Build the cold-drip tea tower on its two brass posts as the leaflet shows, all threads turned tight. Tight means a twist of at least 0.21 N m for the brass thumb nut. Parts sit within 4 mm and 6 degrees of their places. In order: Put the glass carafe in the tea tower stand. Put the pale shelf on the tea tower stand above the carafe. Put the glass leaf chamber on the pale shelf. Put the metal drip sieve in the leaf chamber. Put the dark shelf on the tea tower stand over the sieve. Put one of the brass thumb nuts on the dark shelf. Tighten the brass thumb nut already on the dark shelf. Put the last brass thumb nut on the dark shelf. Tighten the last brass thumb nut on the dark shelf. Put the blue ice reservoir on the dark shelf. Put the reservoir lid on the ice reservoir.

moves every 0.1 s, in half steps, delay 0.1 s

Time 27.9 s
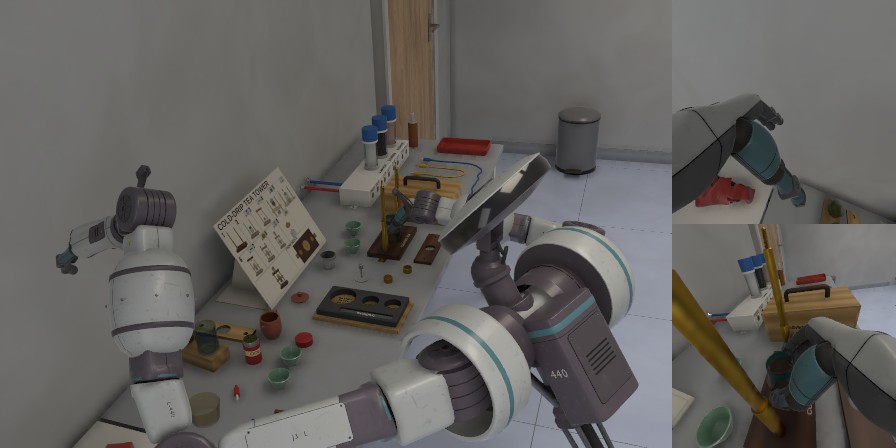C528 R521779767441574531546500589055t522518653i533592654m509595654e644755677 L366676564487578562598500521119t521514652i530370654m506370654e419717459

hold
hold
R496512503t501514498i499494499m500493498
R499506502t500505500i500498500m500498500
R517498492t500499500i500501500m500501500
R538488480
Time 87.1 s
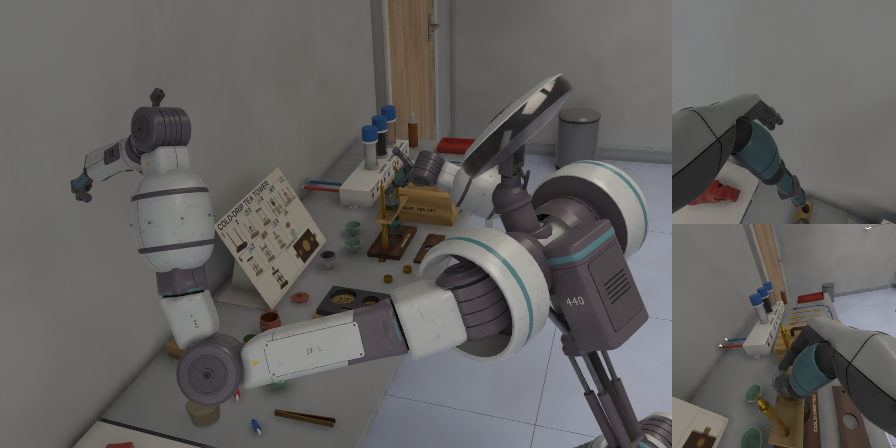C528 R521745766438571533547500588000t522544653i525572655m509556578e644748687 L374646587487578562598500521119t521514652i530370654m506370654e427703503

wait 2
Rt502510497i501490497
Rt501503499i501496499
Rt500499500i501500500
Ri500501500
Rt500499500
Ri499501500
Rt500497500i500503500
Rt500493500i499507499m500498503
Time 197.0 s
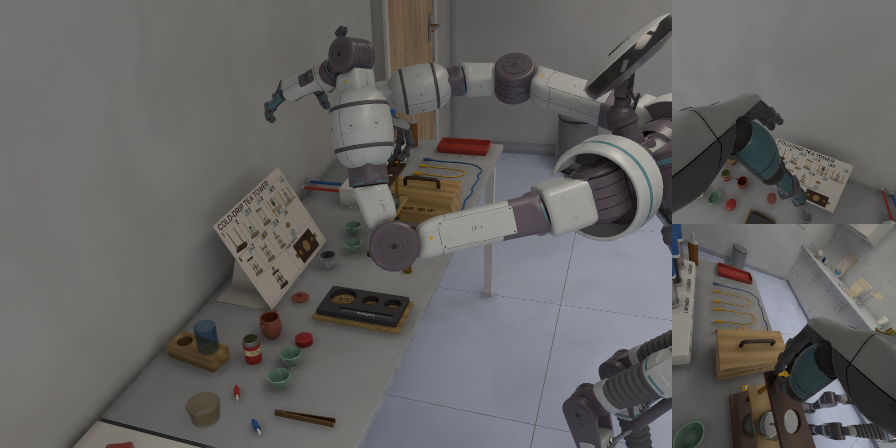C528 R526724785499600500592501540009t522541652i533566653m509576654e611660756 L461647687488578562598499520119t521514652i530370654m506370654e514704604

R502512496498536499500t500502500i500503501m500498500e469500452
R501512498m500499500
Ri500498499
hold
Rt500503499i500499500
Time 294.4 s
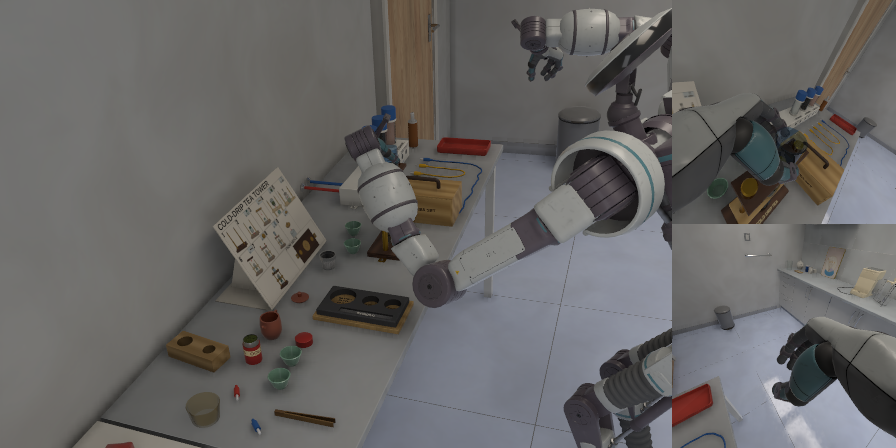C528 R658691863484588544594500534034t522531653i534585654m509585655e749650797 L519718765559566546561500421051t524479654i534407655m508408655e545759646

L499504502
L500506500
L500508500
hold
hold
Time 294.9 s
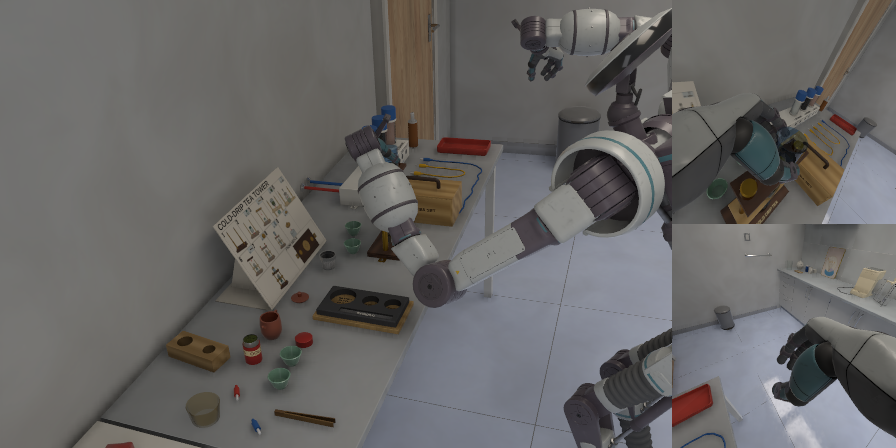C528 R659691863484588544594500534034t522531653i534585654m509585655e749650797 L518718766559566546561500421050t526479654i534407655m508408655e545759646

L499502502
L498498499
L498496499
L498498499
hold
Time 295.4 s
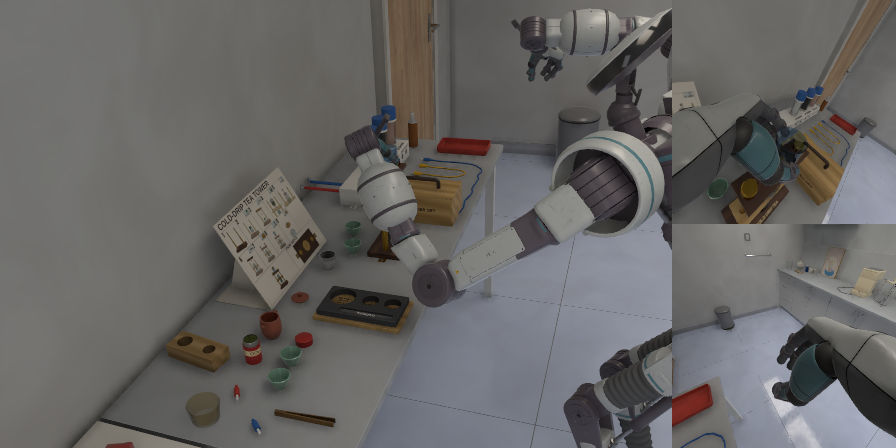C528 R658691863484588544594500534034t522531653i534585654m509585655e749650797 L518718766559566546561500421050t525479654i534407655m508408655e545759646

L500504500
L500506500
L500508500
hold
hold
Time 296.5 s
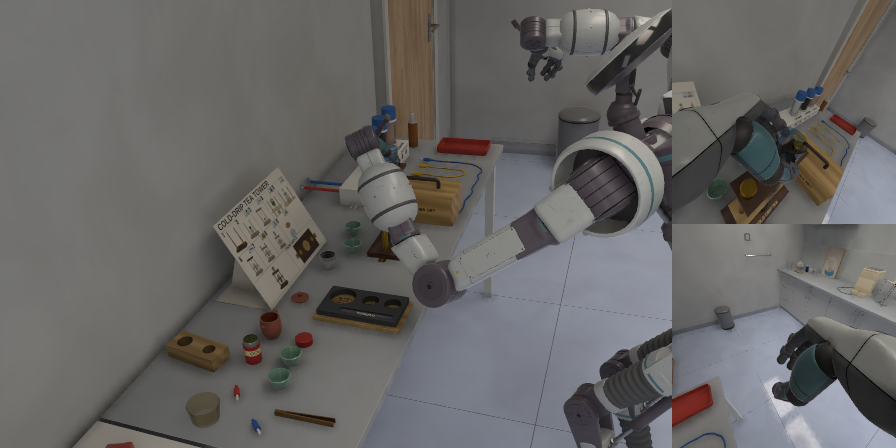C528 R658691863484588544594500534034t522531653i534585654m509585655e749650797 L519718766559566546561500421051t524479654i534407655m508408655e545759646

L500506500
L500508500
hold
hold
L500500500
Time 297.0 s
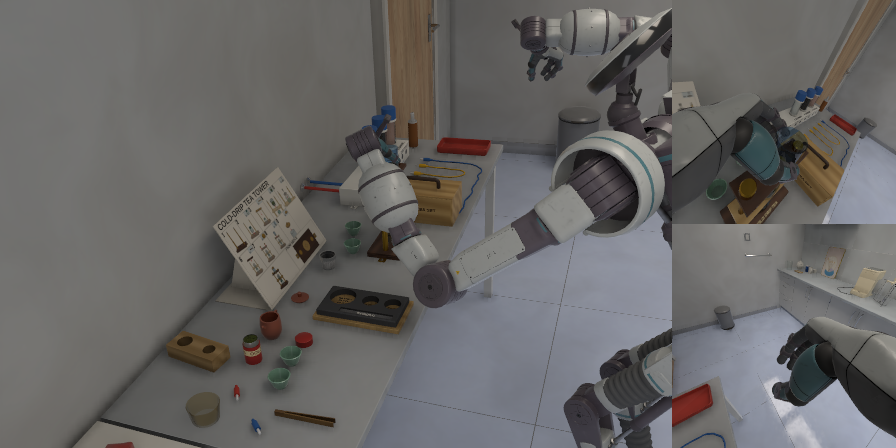C528 R659691863484588544594500534034t522531653i534585654m509585655e749650797 L519718766559566546561500421050t525478654i534407655m508408655e545759646

L499496502
hold
L499498502
L499500502t502481497m500508498
L499502502
L500504500
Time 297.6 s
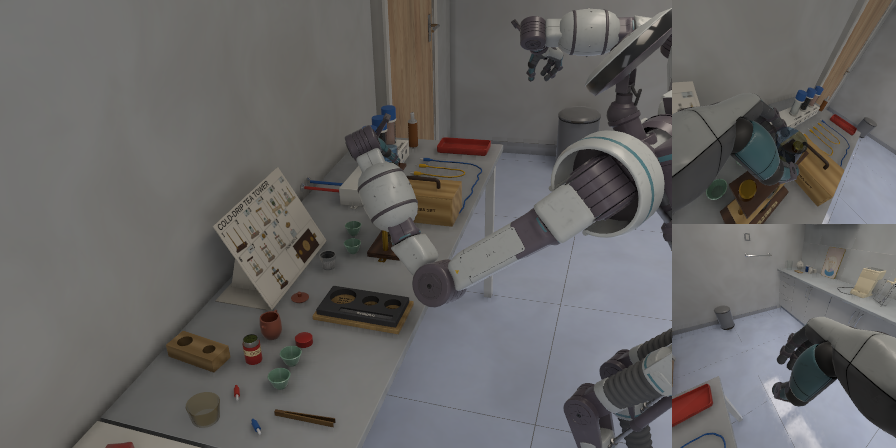C528 R658691863484588544594500534034t522531653i534585654m509585655e749650797 L519718766559566546561500421051t525479654i534407655m508408655e545759647

L500506500
hold
hold
hold
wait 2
L500498500
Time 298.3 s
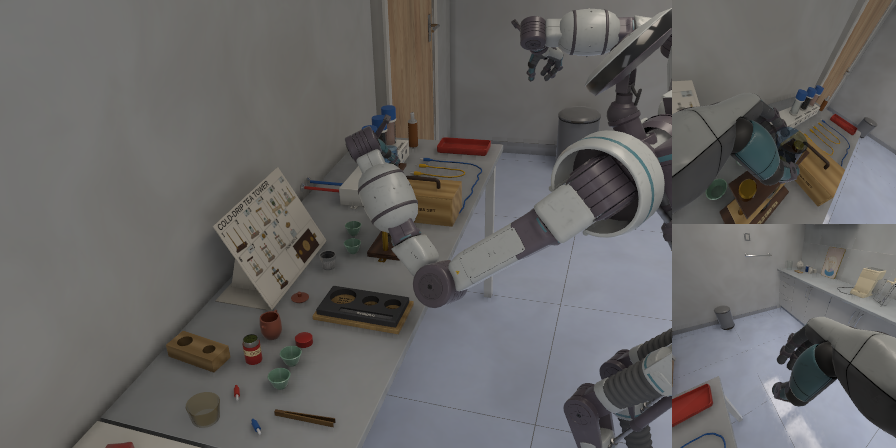C528 R658691863484588544594500534034t522531653i534585654m509585655e749650797 L519719767559566546561500421051t525479654i534407655m508408655e545759646

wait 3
L500504500
L501510498503500499500
L501516498
L501516498
hold
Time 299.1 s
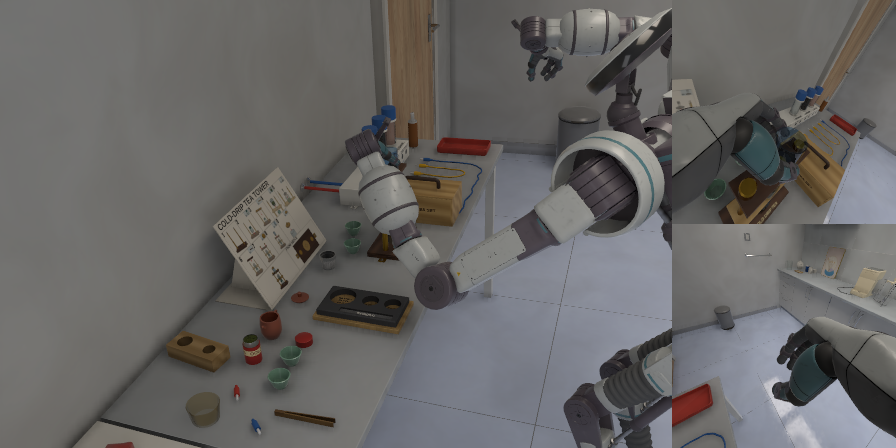C528 R658691863484589544594500534034t522531653i534585654m509585655e749650797 L519721766560565547561501421051t525479654i534407655m508408655e547761645

hold
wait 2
Rt499499500i499503501m500499499
Rt499490502i498513503m499489493
Rt499474502i496529503m498474473
Rt500466501i493533500m499472454
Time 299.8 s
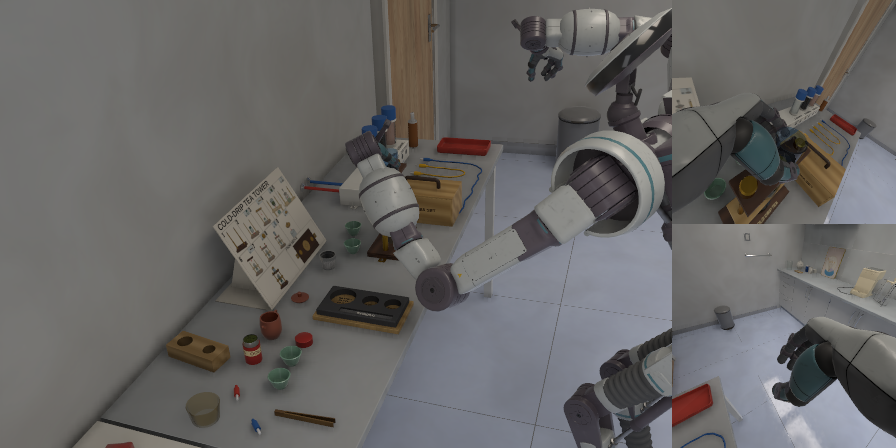C528 R659691863484588544594500534040t521526654i533593656m509579650e749650797 L519721766559565547561501421051t525479654i534407655m508408655e547761645

Rt501467497i494530496m499484452
Rt501478496i493518495m501494466
Ri494509497m501499485
Rm501499494
hold
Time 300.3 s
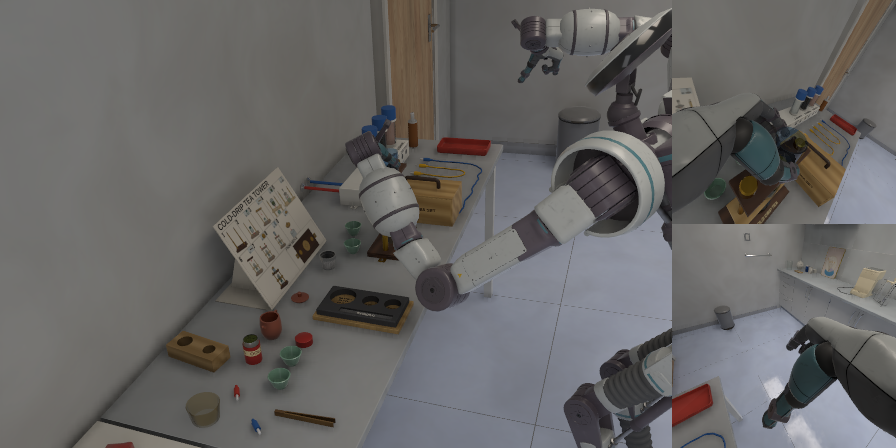C528 R659691863484588544594500534085t522487652i523630653m508555595e749650797 L519721766559565547561501421051t525479654i534407655m508408655e547761645

R496504500500498500500t499507501i499491502 Lt501488498i499507499m500505499
R483518503502490501500t500510501i500488502 Lt500497500i500502500m500501500
R464534505504480502500t500513501e499520506 L496498498t500501500i500499500m500499500
R450552507507470503500t500511500i500492500e500534509 L483482490
R439564507506464505500t500511500i500492500 L470460479t501500500i500499500m500499500
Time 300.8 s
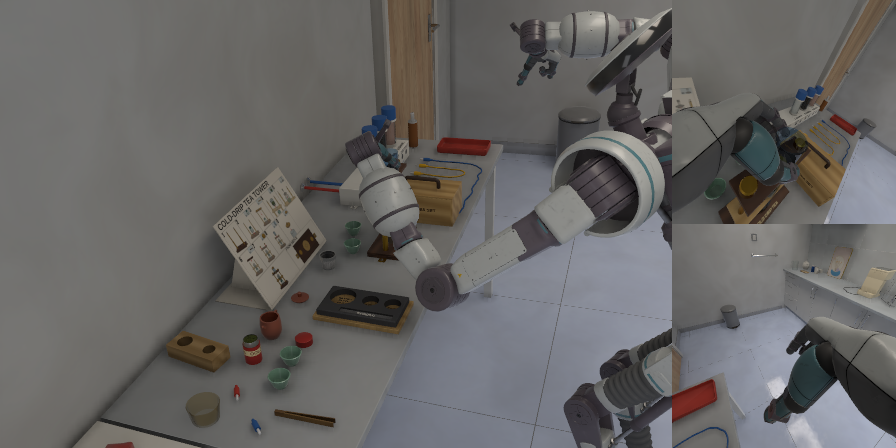C528 R654695864479588543590500543068t522498653i522618655m508555593e749654798 L518721766559566547561501421054t525481654i534406655m508407655e546760645

R436570505508462506500t500506500i500490500 L460442468t501500500i500499500m500499500e471466502
R433568501507460508500t500507500i500495500 L456436462500498500500t500503500i500496500m500496500e469462501
R434572500507460508500t500505500i500495500 L453440455498492499500t498506500i500493500m500492500
R432574499507460508500i500497500m500499499 L454444447498486499500t497506500i500493500m501492500
R433578497507460508500t499500500i499500500e497524505 L454448434501474498500
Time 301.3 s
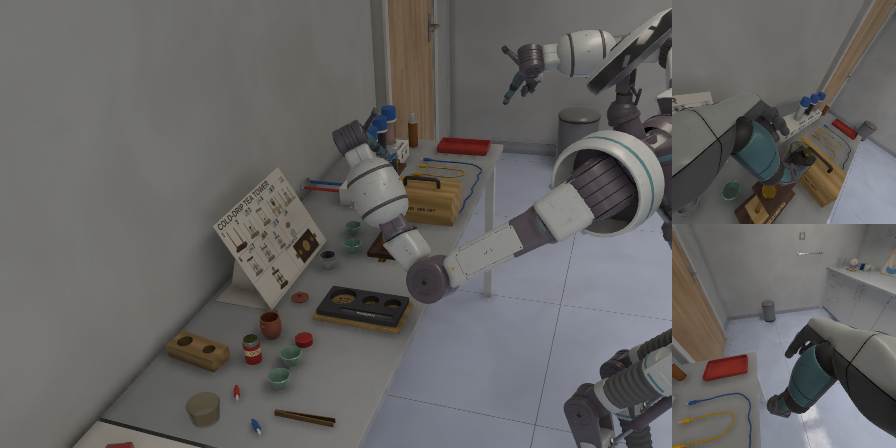C528 R636713865462584539571500570051t522509653i522607655m508555593e748661800 L507707757558566548564500423063t524484654i534400655m508401655e538752643

R432580494505460509500t500501500i500498500 L452450424501466498500
R434580491505460509500t500508500i500492500m500500499 L448452418501462498500t499500500
R432582490504460511500t500501500i500501500 L448452418503462499500
R432584490504460511500i500501500m500500501e489532508 L450452419503462499500
R432586490504460511500m500500501e482528509 L448452418503462499500
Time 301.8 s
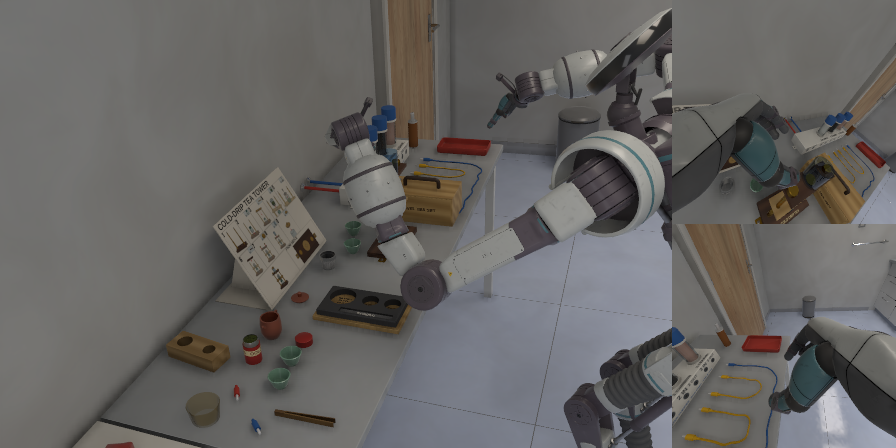C528 R618733863445580526544500590045t521513653i521604655m509554592e745668802 L494694738542564565584500446068t522486654i534397655m509398655e535751630

R433584488504460511500e477526511 L446454417501462498500
R434582489501460512500e475532510 L445458416501462498500
R436580490501460512500e471536510 L441456414500466500500
R436580490501460512500e471538510 L443460415500470500500
R436578490501460512500e459538512 L442458413502476501500
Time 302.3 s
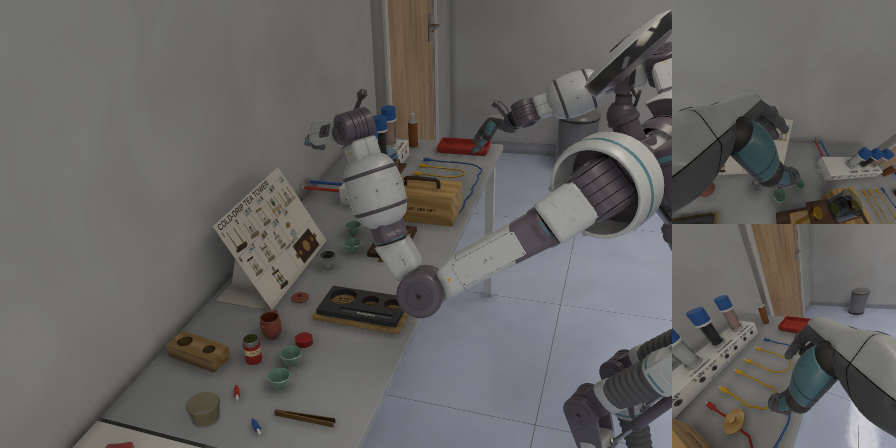C528 R600753859434575506510501599048t521511653i521605655m508554593e738675805 L479683717520563575597500475068t522486654i534397655m509398655e530746619

R441582490499462511500e455542512 L443468411500480500500
R441578490499462511500 L442464408500484500500
R445572490499464511500 L444462409500488500500
R457556493498472508500 L445462410500490500500
R471538495499480506500 L452466415500492500500e487474467
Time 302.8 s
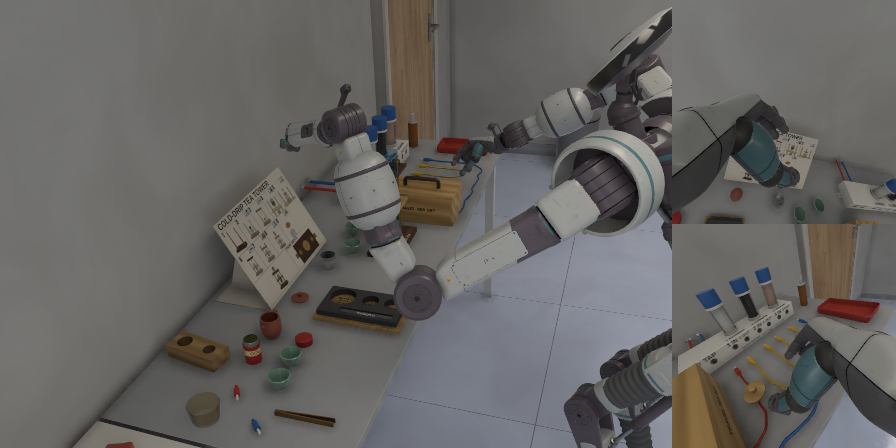C528 R585772856429569483477500597048t521511653i521605655m508554593e726686807 L464673694508562578600500490068t522486654i534397655m509398655e527739608

R486518498 L462472431
L474480452500496500500
hold
L496498494
hold
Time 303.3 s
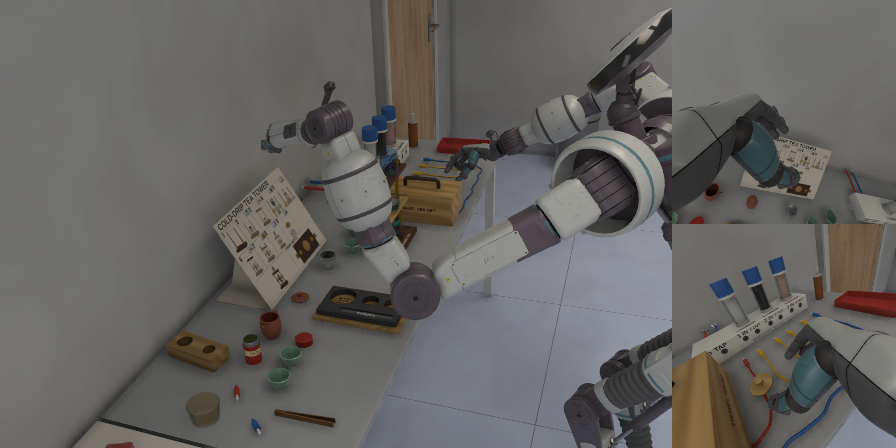C528 R582775855429568479471500596048t521511653i521605655m508554593e725689807 L456668681505562578600499494068t522486654i534397655m509398655e525735604

hold
hold
R479510497
R460522492
R434536486500498500500
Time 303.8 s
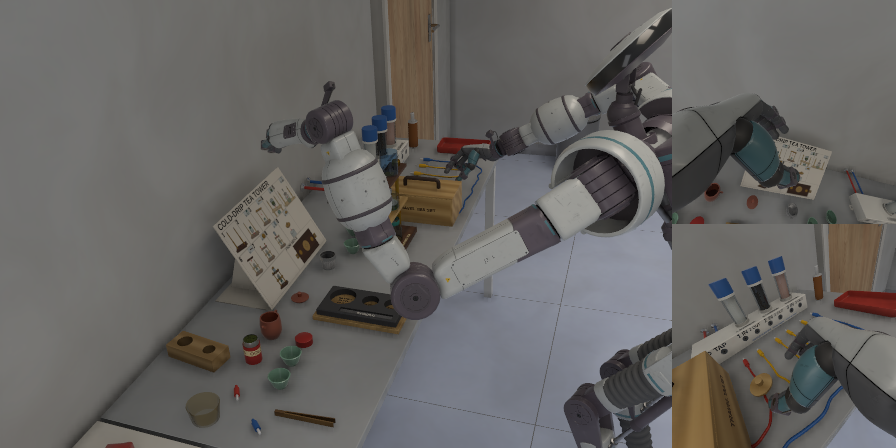C528 R580777855429567479471500596048t521511653i521605655m508554593e721691808 L457668681505562578600500494068t522486654i534397655m509398655e525735604

R423542486e428534502
R434540486e438534500
R456534490
R476528495
R485526495
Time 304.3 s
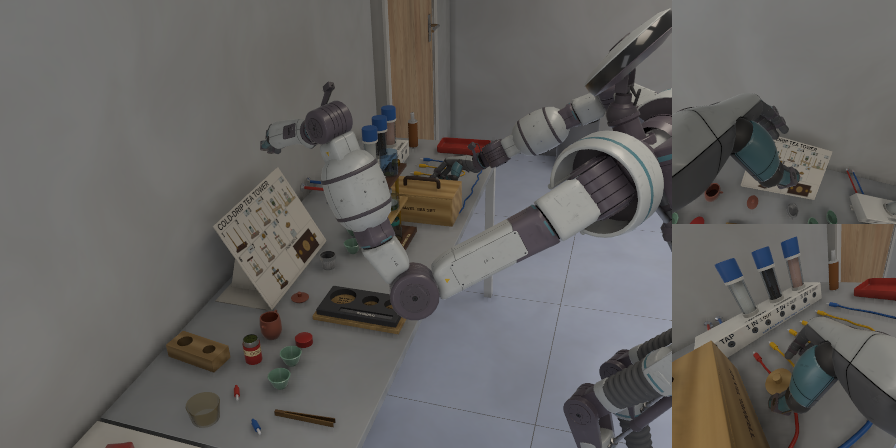C528 R565786851430568478470500596048t521511653i521605655m508554593e708699808 L456668681505562578600499494068t522486654i534397655m509398655e525735604

R488526497
R489528495
R492516498
R498508499
hold
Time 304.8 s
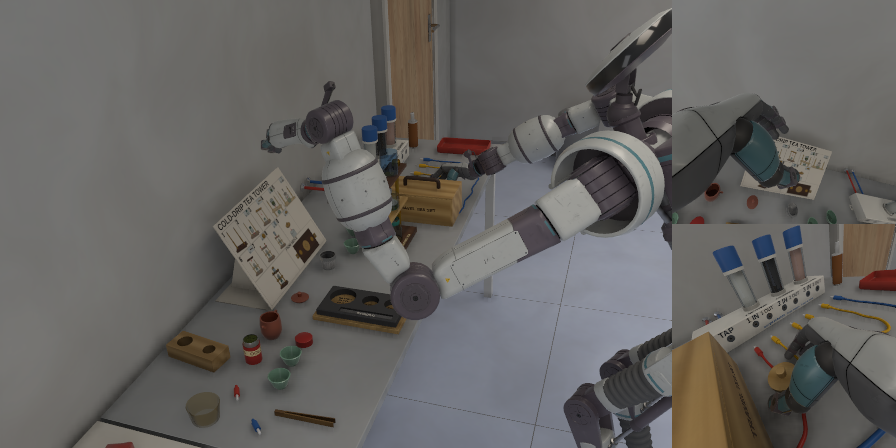C528 R562791851429567479471500596049t522511653i522605655m508554593e706704807 L456668681505562578600499494068t522486654i534397655m509398655e525735604

hold
R500504500t499503500i499499500 L499502502
R500502500t499506500i499495500
hold
R500502500t500505500
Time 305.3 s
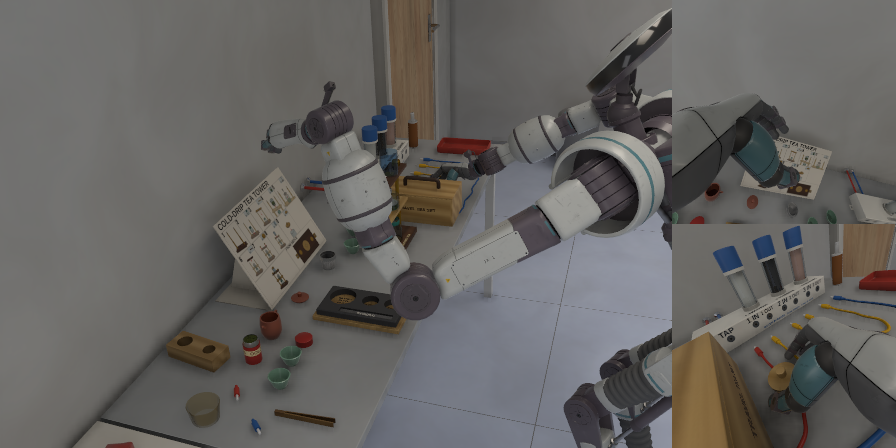C528 R562791851429567479471500596043t522515653i522603655m508554593e706704807 L456668681505562578600499494068t522486654i534397655m509398655e525735604

Rt500504500i500495500
Rt500504500
Rt499504500i500495500
Ri499495500
Rt499503500
R501498498t499504500i500495500
R501484498i500495500
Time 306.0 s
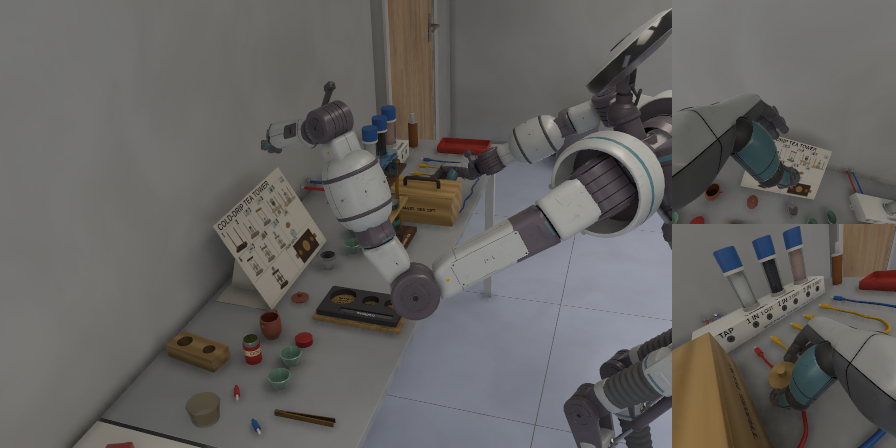C528 R562791851429567479471500596035t522520653i521597655m508554593e706704807 L456668681505562578600499494068t522486654i534397655m509398655e525735604

R502460501t500499500i500498500
R504426511500498500500t501505499i501494499m500500498e502424510
R510402516500494500500t501511498i501489498m500499496
R508384511500492500500t502515498i502486498
R508384497499490497500t501514498m500500496
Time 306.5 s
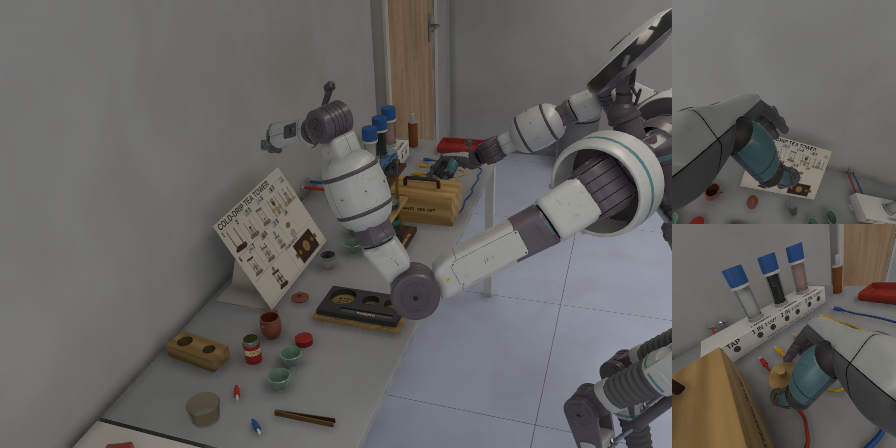C528 R563775853429567477469500595032t522521653i521594654m509554590e708686809 L456668681505562578600499494068t522486654i534397655m509398655e525735604

R502386477499490497500t501515498i502486498m500500496
R498392457499492497500m500500496
R493404435501492498500m500500496
R488410422500494500500m500500496
R485422411500494500500e521458492
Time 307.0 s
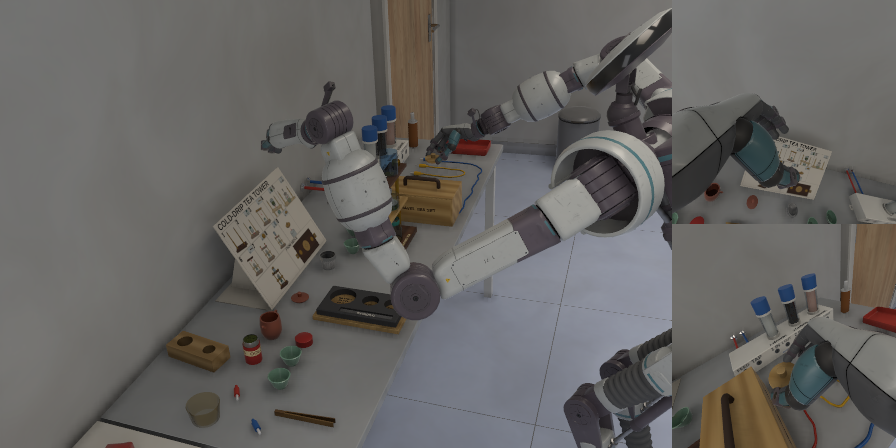C528 R563748843432568473462500593031t522522653i522594655m509554584e711663807 L456668681505562578600499494068t522486654i534397655m509398655e525735604

R481428405m500500496e520472494
R478436401498494499500
R475438399498494499500
R472440400500492500500m500502499
R467438400500490500500
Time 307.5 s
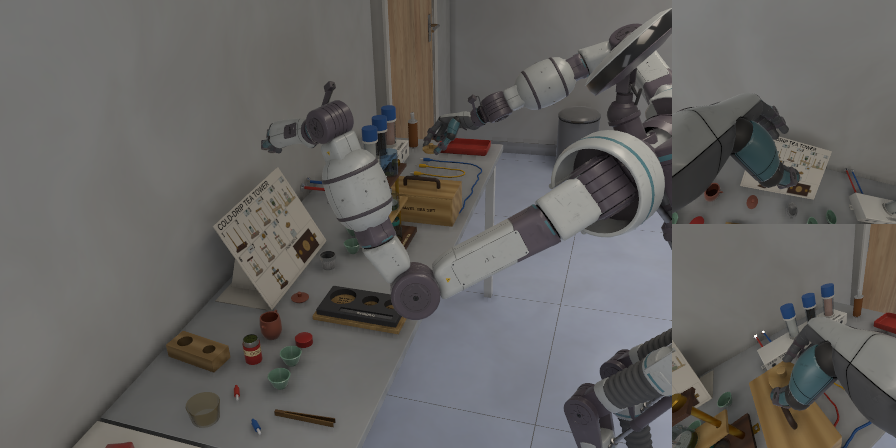C528 R558731818433568470459500591032t522522653i522594655m509554580e713656806 L456668681505562578600499494068t522486654i534397655m509398655e525735604

R463438405500488500500
R458436407498488499500e469464492
R453438412498486499500e459462489
R448436413500484500500e450448483
R443438420500482500500e445446481
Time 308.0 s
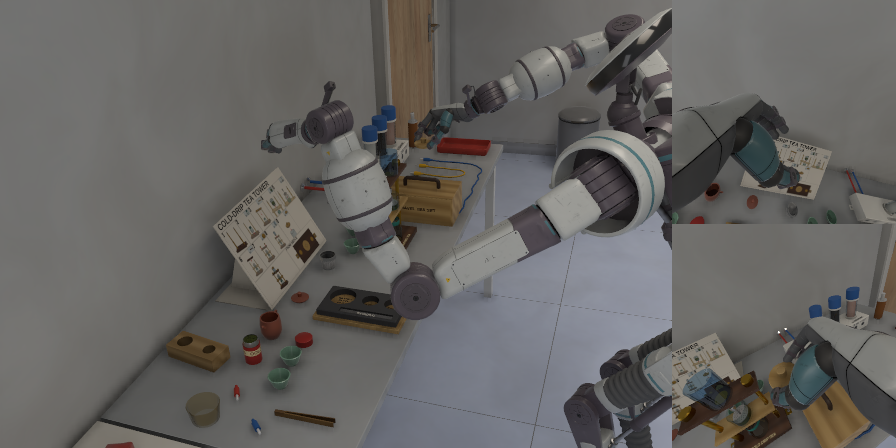C528 R548714794436568463450500587032t522522653i522594655m509556579e704646803 L456668681505562578600499494068t522486654i534397655m509398655e525735604

R442440426500480500500e448462484
R450450441500482500500e455476488
R462464458500486500500e464476487
R479480479e480482491
hold
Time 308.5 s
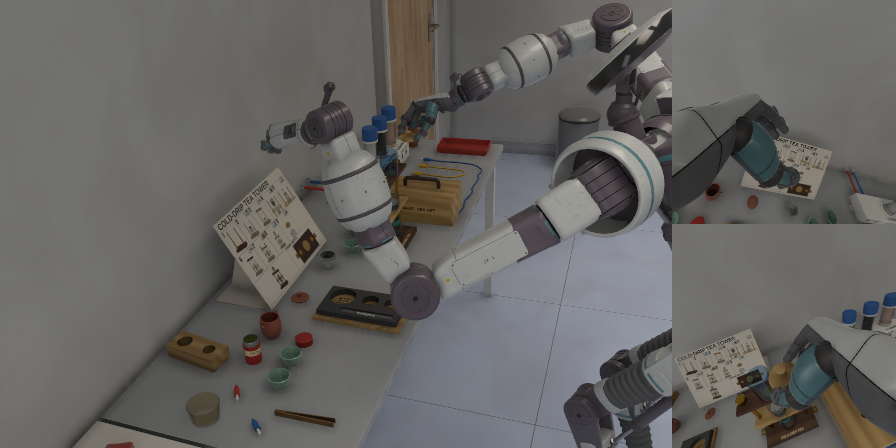C528 R537703779442568455439500579032t522522653i522594655m509556579e695639800 L456668681505562578600499494068t522486654i534397655m509398655e525735604

hold
R502498501499500502500
R500500500
hold
hold
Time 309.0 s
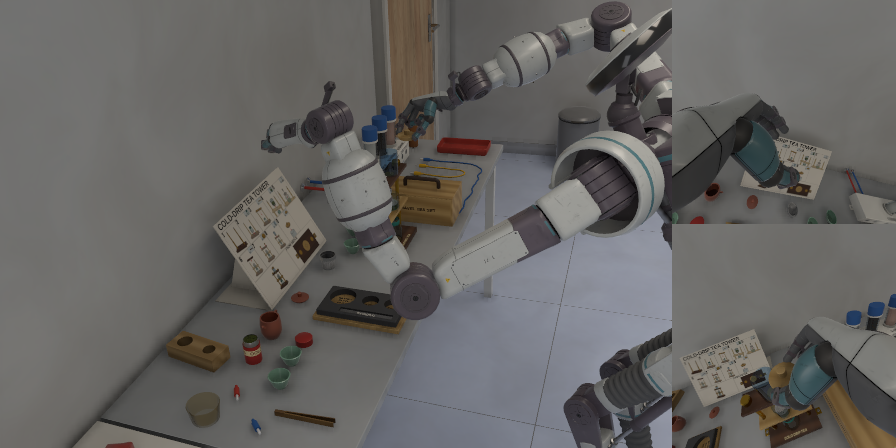C528 R536702778442567454438500578032t522522653i522594655m509556579e694638800 L456668681505562578600499494068t522486654i534397655m509398655e525735604

hold
R485504490
R468508483
R452512475e447508495
R445512472e440506491
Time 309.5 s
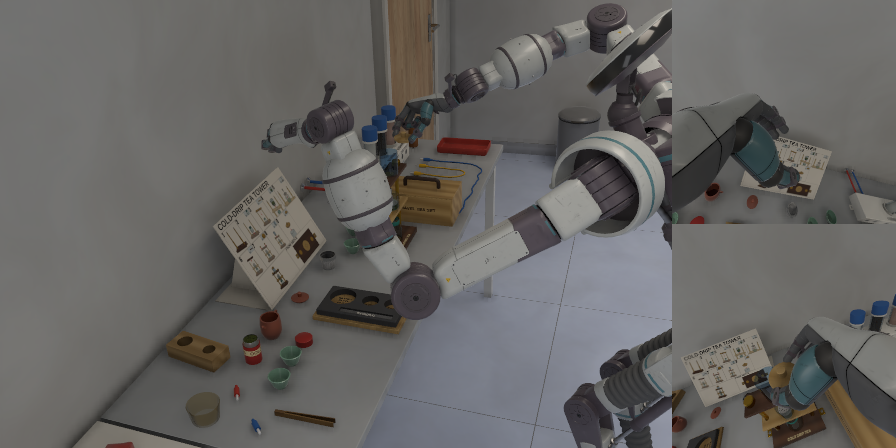C528 R530703775442568454438500578032t522522653i522594655m509556579e688640799 L457668681505562578600499494068t522486654i534397655m509398655e525735604

R444514469e438510491
R451516472e446514492
R468516483e464516496
R486518493e479520501
R496522498
